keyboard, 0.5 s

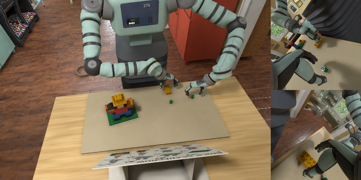R 133 760 698, 0 100 -1, 99 0 17, 68, tips 13 -1 104, 18 80 105, 3 79 105. L 267 760 632, 0 100 0, 100 0 -7, 51, tips 12 -7 104, 17 -71 105, 3 -71 105. Base. Camera 1594, -6 75 66, 100 8 0

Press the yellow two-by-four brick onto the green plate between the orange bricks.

R> a2 f25 w1 x40 thumb 0 21 0 index 0 -21 0 middle 0 -22 0
